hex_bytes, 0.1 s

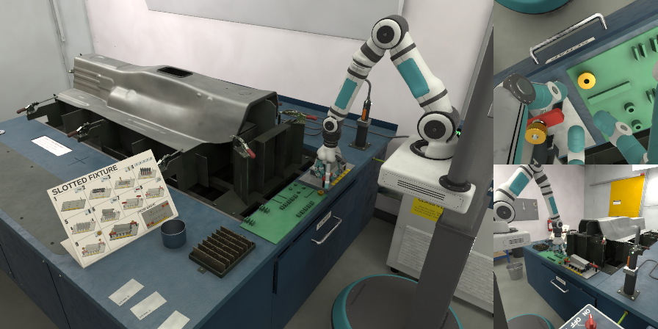R 352 880 1428, 0 100 1, -88 0 48, 37, tips 0 -27 147, 110 -35 132, 15 21 147, -15 22 147, -113 -37 129. Base. Camera 996, 0 50 87, 100 0 0

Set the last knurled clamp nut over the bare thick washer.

84F7EB83C7F3807886C49800800800800800800800800800800800800800800800800800800
